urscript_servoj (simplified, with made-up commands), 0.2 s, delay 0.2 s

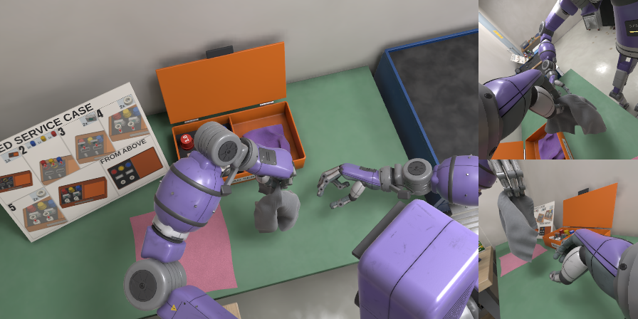R joints 76 69 -92 116 -16 11 130, 396 -89 106, -16 78 -61, 90 36 23, 28, tips 15 26 124, 24 68 126, 7 69 125, -10 40 66. L joints 95 36 -57 97 113 -89 -45, 421 54 282, -2 -5 -100, 31 95 -5, 0, tips 16 -43 122, 21 -57 125, 4 -55 125, -13 -52 122. Torso joints 494. Base. Camera 69 255 1300, 39 -13 -91, -38 -93 -3
right: servoj([1.3192, 1.2114, -1.6025, 2.0219, -0.2743, 0.1925, 2.2747])
right: rq_move(181)
right: set_thumb([0.015, 0.026, 0.124])
right: set_index([0.024, 0.068, 0.126])
right: set_middle([0.007, 0.069, 0.125])
right: set_ring([-0.010, 0.040, 0.066])
left: servoj([1.6655, 0.6365, -0.9975, 1.6964, 1.9765, -1.5554, -0.7776])
left: rq_move(255)
left: set_thumb([0.016, -0.043, 0.122])
left: set_index([0.021, -0.057, 0.125])
left: set_middle([0.004, -0.055, 0.125])
left: set_ring([-0.013, -0.052, 0.122])
set_torso([0.494])
set_base([0.000, 0.000, 0.0000])

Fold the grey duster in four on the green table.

right: servoj([1.2907, 1.1356, -1.5883, 1.8974, -0.1449, 0.3426, 2.3732])
right: set_thumb([0.015, 0.025, 0.124])
right: set_middle([0.006, 0.068, 0.126])
left: set_thumb([0.017, -0.052, 0.119])
left: set_index([0.020, -0.048, 0.122])
left: set_middle([0.004, -0.053, 0.123])
set_base([0.000, 0.000, 0.0002])
